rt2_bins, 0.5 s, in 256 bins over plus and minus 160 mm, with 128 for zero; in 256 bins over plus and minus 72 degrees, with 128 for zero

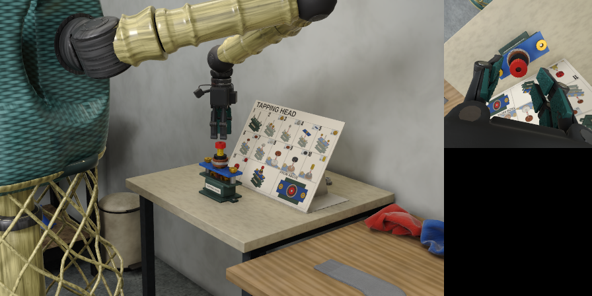R 543 -165 217, 0 0 -100, 85 53 0, 58. Base. Camera -811 -1478 708, 69 67 -28, 70 -72 1

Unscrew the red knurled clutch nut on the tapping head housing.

0 127 129 105 128 128 124 156 128 128 128
